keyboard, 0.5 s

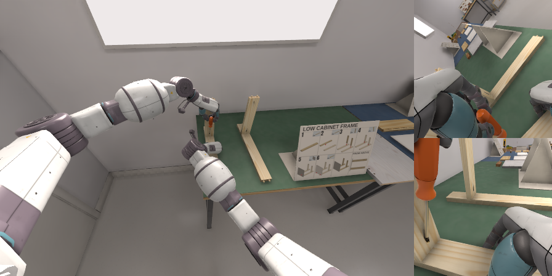R 30 718 599, -7 84 54, 99 1 12, 34, tips 22 20 153, 21 94 154, 9 56 79. L 16 513 655, 6 94 33, -100 6 1, 4, tips 27 -47 152, 36 -82 156, 8 -60 149. Base. Head 2 46. Camera 1538, 0 72 70, 100 0 0

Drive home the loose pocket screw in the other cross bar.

R> x15 L> d6 w3 k2 e39 j14 x4 thumb -7 -1 -1 index 1 -5 3 middle 0 0 1
